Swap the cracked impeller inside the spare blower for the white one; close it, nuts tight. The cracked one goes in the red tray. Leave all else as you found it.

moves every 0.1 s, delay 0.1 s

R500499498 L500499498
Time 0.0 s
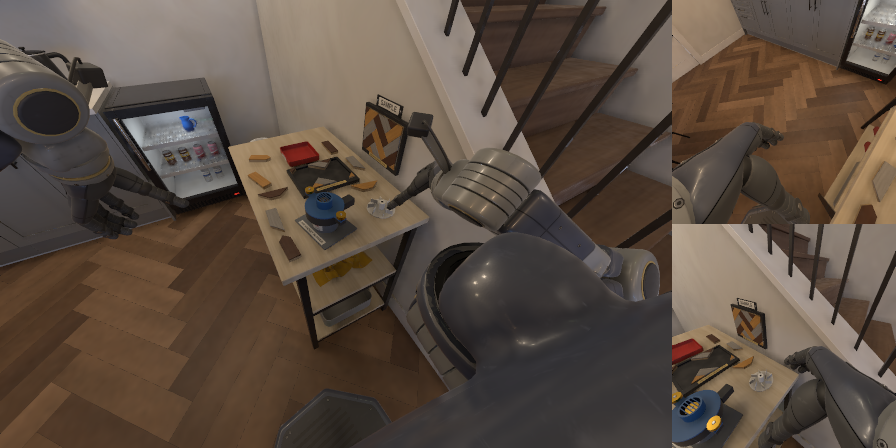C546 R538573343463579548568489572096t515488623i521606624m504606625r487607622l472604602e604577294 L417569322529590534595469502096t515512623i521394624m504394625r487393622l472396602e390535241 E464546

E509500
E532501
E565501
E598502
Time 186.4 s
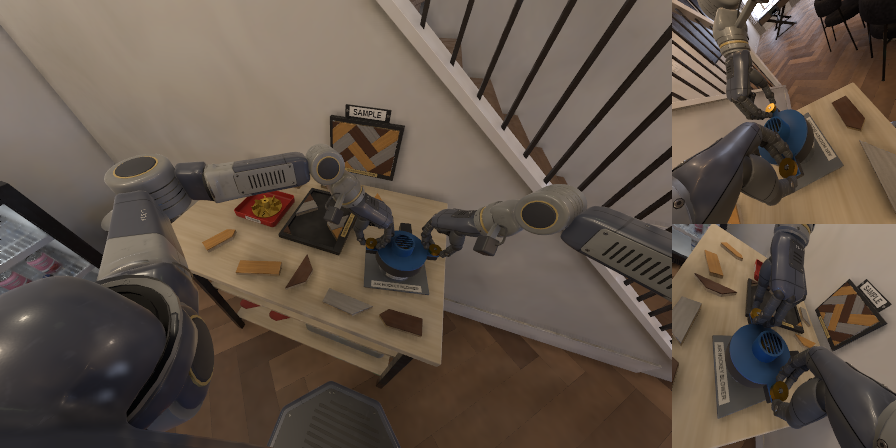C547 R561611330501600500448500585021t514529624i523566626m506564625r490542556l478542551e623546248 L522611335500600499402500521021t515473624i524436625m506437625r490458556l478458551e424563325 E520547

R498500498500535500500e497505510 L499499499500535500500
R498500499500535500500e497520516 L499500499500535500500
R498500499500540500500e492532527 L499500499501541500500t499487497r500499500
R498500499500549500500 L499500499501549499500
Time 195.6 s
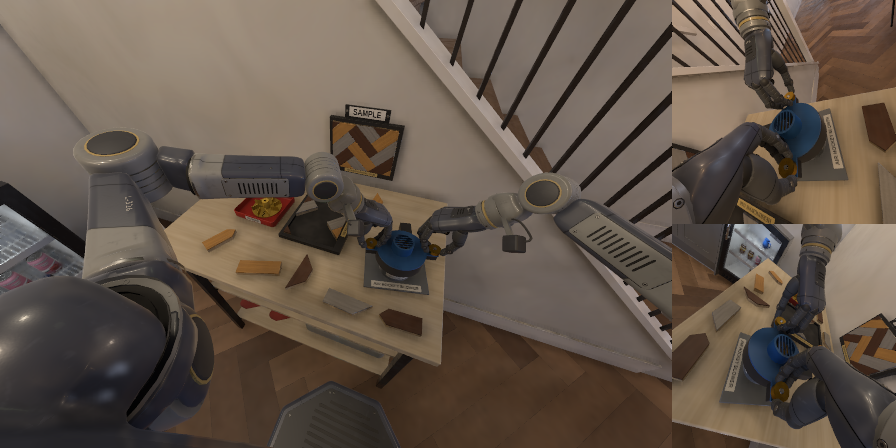C547 R561611331500600500420501560021t515528624i524564626m506565625r490542557l479541552e623562250 L522611335500600500401500484021t515472624i524436625m506435625r490458557l479459551e419554322 E520547

R500499500500536500500e502481494 L500499500500536500500e513527508
R500499499500536500500e498469499 L500499500500536500500
R499500499501536501500e496479505 L500500500500537500500
R499500499500538500500e496506512 L500500500500538499500
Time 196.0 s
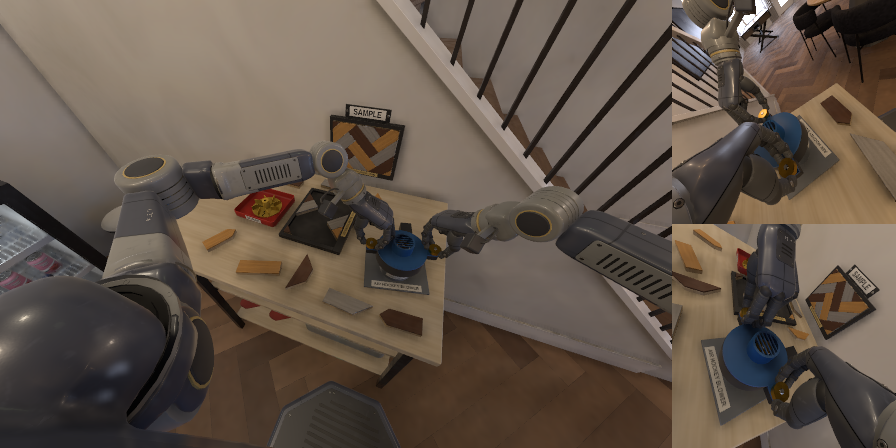C547 R561611330501600500461501592021t514529624i524564626m506565625r490543556l478542551e623551249 L522611335500600499407500537021t515472624i524436625m506435625r490458556l478458551e427564326 E520547

R500499500500540500500e494528520 L500499499500539500500
R500499500500544500500e487524530 L500499500500543500500e542500511
R500499500500549500500t505517495 L500500500500549500500
R500500500500546500500e475497540 L500500499500546500500
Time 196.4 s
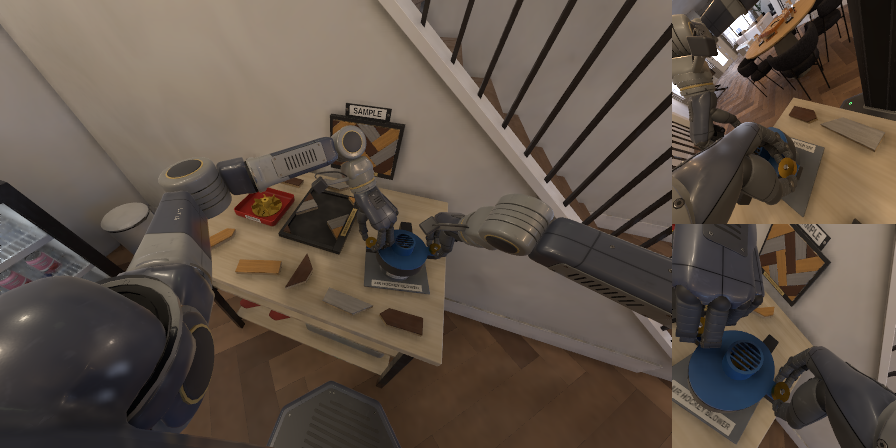C547 R561610330500600500513500599021t512529624i524563625m506566625r490543556l478542551e620558256 L522610335500600500438501578021t516472624i524436625m506435625r490458556l478458551e438565329 E520547

R501499499500537500500t508517495e478489531 L500499498500536501500t496484495r500499500
R501499499500524499500 L500499498500523501500
L498499499500510501500
Rt511517495i498491497m500495498
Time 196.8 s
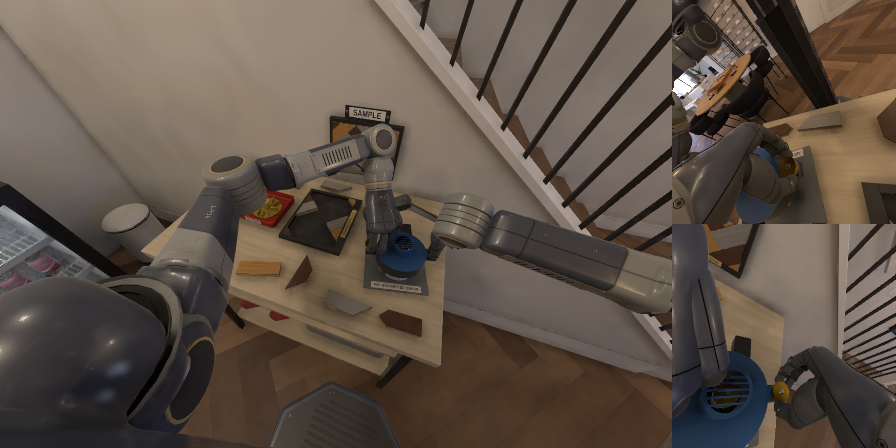C547 R561612330500600500562500578020t510529624i524563625m506563624r490543556l478542551e611557269 L522612335500600499486501599020t516472624i524435625m506438624r490457556l478458551e454564331 E520547

Lt496484495i498511497m501504498
L499499499500500500500
hold
Rt512518495i498490497
hold
hold
L499499499500500500500
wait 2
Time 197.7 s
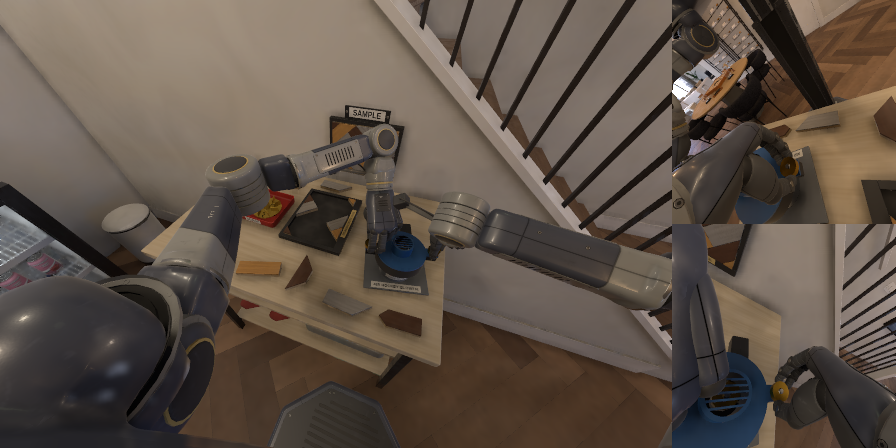C547 R561612330501600500563499577020t512529624i525563625m506563624r490543556l478542551e611557270 L522612335500600499488501599020t515472624i523435626m506438624r490457556l478458551e454564331 E520547

hold
Rt508512497i498493498m500496499 Lt497490497i499508498m500503499
Rt502503500i499498500m500499500 Lt499498500i500502500m500501500
Rt500499500i500501500m500501500 Lt500501500i500499500m500499500
Rt501498500i500502500m500502500 Lt500502500i500498500m500497500
Rt501497500i500504500m500504500 Lt500503500i500496500m500496500
Rt502495500i500507500m500506500r500500501l500500501 Lt500505500i500495500m500493500r500500501l500500501
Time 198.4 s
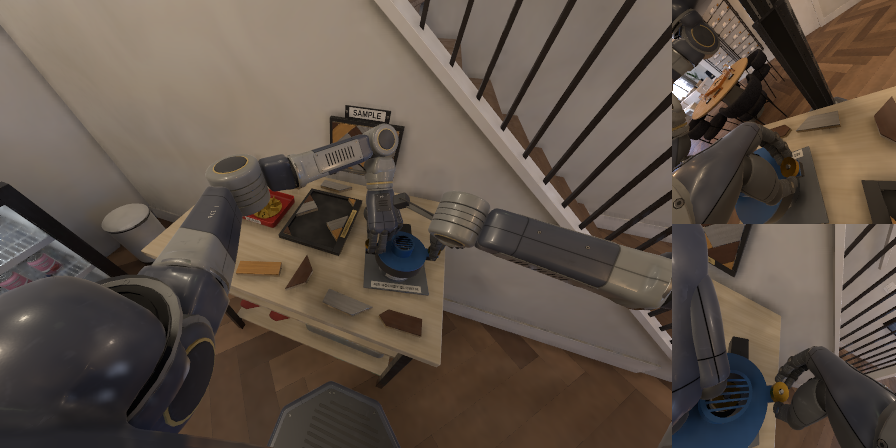C547 R561612330501600500564499577025t511526624i525565626m506565625r490543556l478542551e611557270 L522612335500600499488501599025t515474624i524432626m506435625r490457556l478458551e454564331 E520547

Rt503495500m500505500r500500503l500499504 Lt500504500m500494500r500502503l500501503
Rt503498500r500499503l500499503 Lr500503504l501503504
Ri499501500m500502501r500498506l501498505 Lr500503504l500501504
Rr500499504l500500503 Lr500501506l500501502
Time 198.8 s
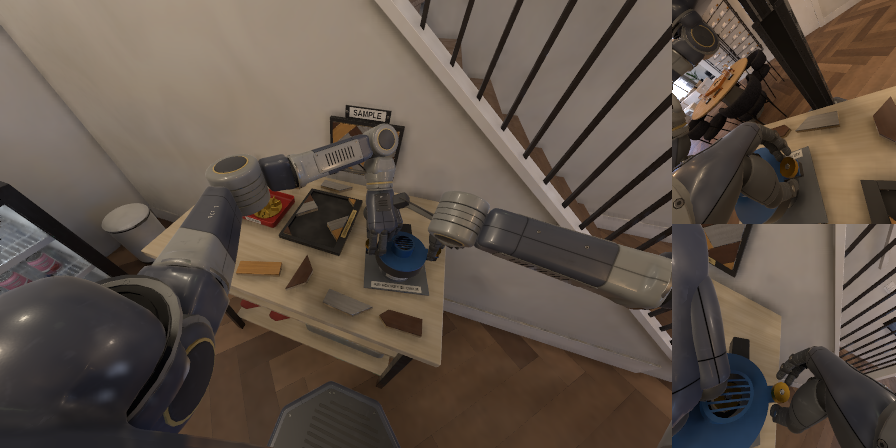C547 R561612330501600500564500577035t514521624i525572626m506571625r490542559l478541554e611557270 L522612335500600499488501599034t515478624i524428626m506429625r490459559l478460553e455564331 E520547

Rt501500500r500500504l500500503 Ll500500502
Rr500500502 Lm500499500
Rr500500502l501500501 Lr500500502l501500502
Rl501500501 Lr500500501
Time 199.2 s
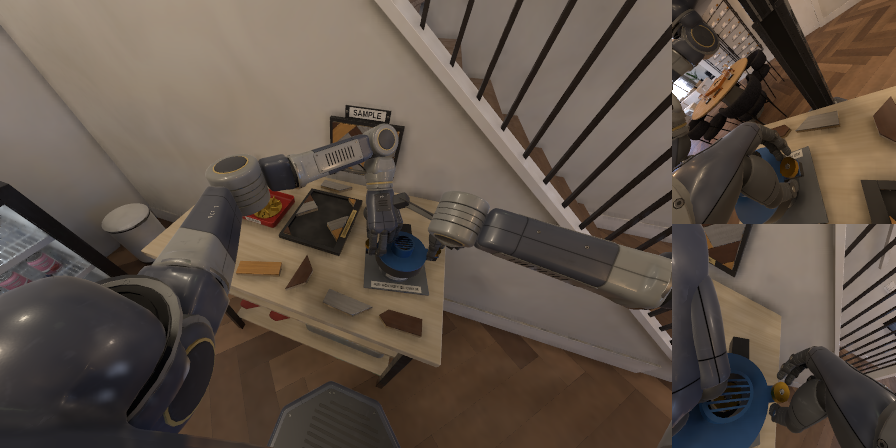C547 R561612330501600500564500577035t515522624i524572626m506572625r490541564l478540558e611557270 L522612335500600499488501599035t515478624i524428626m506428625r490460566l478461557e455564331 E520547

Rr500500502 Ll501500502
R500497499t500494501i500506500m500506500r500499501l500499501 L499498499t500505500i500495499m500495500
R500490499t500492501i500507500m500507500r500499501 L498491499501501500500t500507500i500493499m500493500l500500502
R501483498501499500500t500494500 L496482498501500500500i500494500
R503476496502495498500 L493475497502495498500
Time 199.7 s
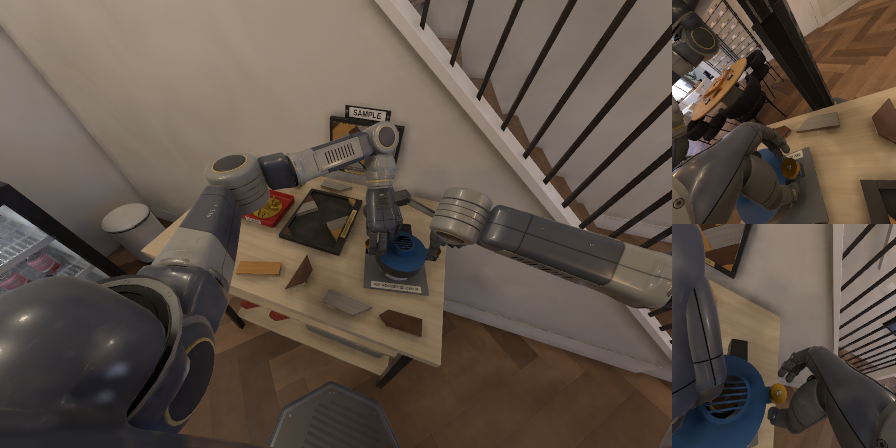C547 R561609330501600500564499577047t515516625i524578626m506578626r490540566l478539559e611556269 L522609335500600500489500599046t514483624i524423625m506422625r490460566l479461559e454564331 E520547

R507472493505489496500t500497500i500503500m500503500 L488473496503489494500t501505500i500496500m500496500e469490499
R512474490508481492500t500489500i500511500m500511500 L482474495505481490500t501511500i500490500m500490500
R515477487511474490500t500490500e524488456 L478477493507474487500
R517479486512472489500e527493445 L476479493508472486500t500506500m500494500
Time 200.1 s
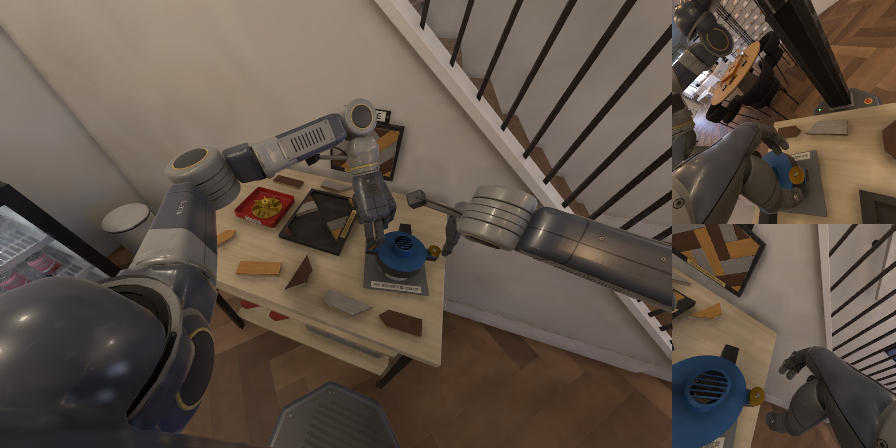C547 R566597327509599513540484590066t515507625i524588626m506588626r490540566l478539559e619549256 L515597334513599509462496592066t515494624i524413626m506413625r490460566l479461560e433560328 E520547

R518479486512472489500e525500438 L476479492508472486500
R519480486512472489500e520504431 L477480492508472486500
R519481487511473490500e513507430 L478481493508473487500
R517483488510476491500e506505435 L480483493507476488500
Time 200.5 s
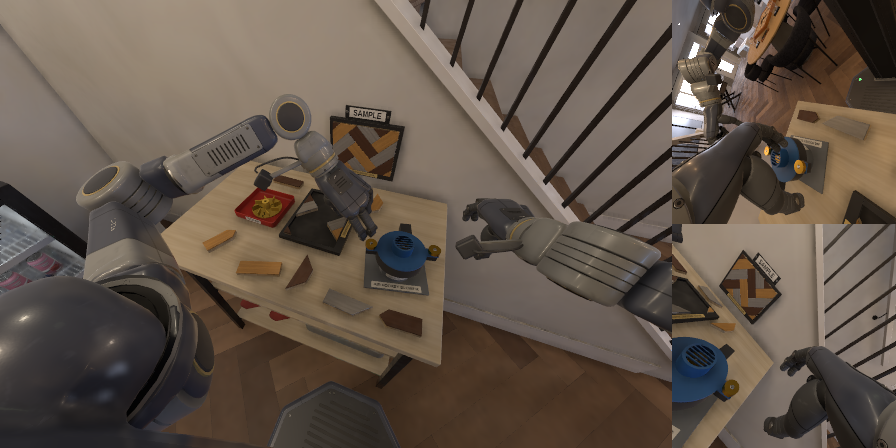C547 R574589323515593533501467594070t515504625i524589626m506590626r490540566l478539559e627549235 L507589332523593527430497571069t515496624i524411625m506411625r490460566l479461560e413561319 E520547

R514485490509480492500 L483486494505481490500
R510489493507485495500 L488490496504486493500
R507493496504491497500 L493494498503491496500
R504497499502496499500 L497498499501496498500
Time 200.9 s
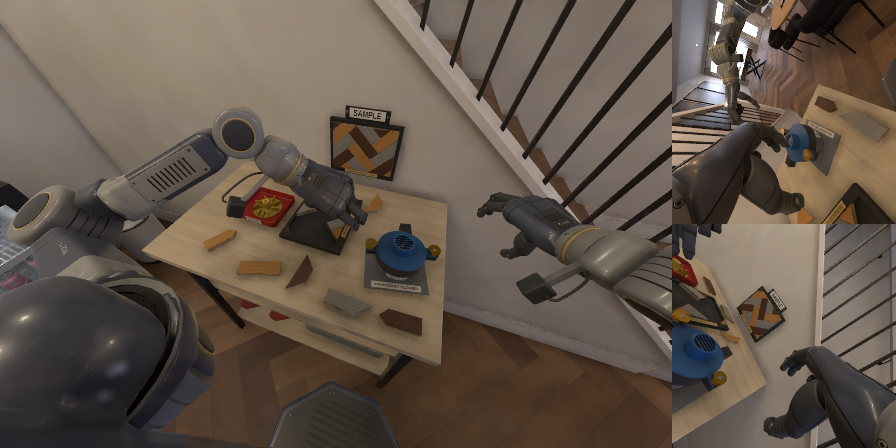C547 R580583320513587548472457586070t515504625i524590626m506590626r490540566l478539559e628550210 L501583331526587542413502549069t515496624i524411625m506411625r490460566l479461560e397563304 E520547

L499500499
R499500499500500500500
hold
hold
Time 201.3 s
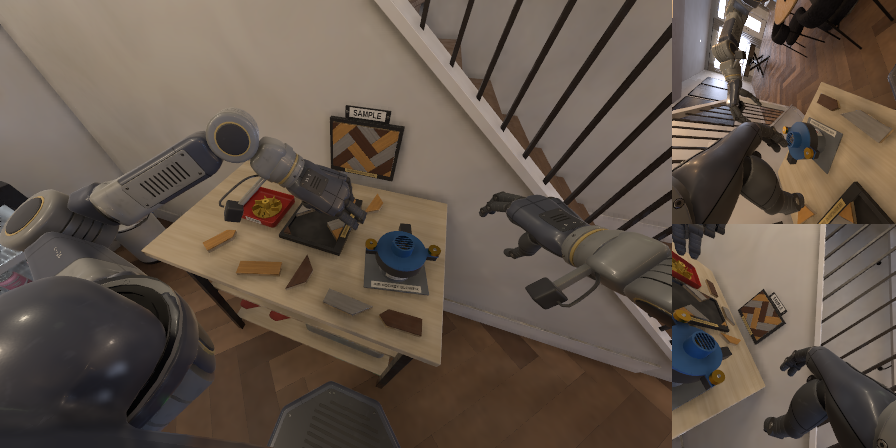C547 R580583320513587548471457585070t515504625i524590626m506590626r490540566l478539559e627550209 L500583331526587542412503548069t515496624i524411625m506411625r490460566l479461560e397564303 E520547

hold
hold
hold
hold
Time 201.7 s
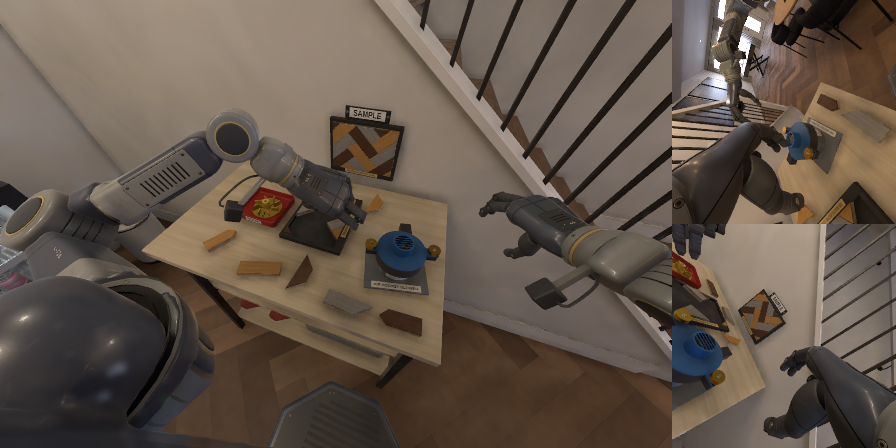C547 R580583320513587548471457585070t515504625i524590626m506590626r490540566l478539559e627550209 L500583331526587542413503548069t515496624i524411625m506411625r490460566l479461560e397564304 E520547

hold
hold
hold
hold
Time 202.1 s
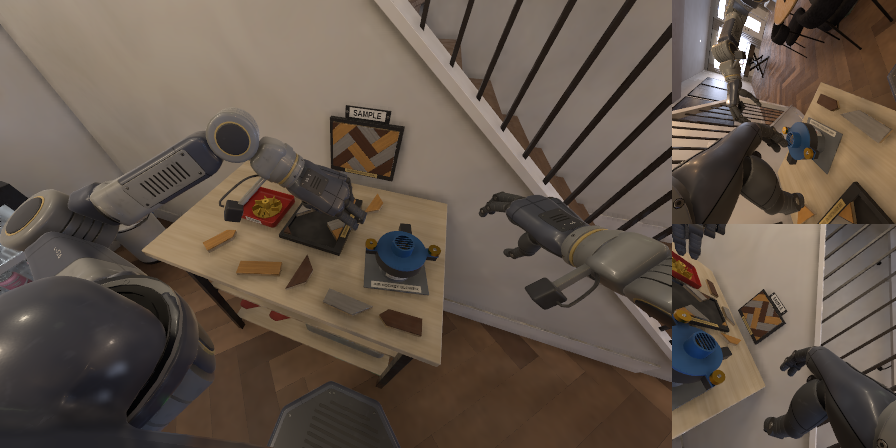C547 R580583320513587548471457585070t515504625i524590626m506590626r490540566l478539559e627550209 L500583331526587542413503548069t515496624i524411625m506411625r490460566l479461560e397564304 E520547

done
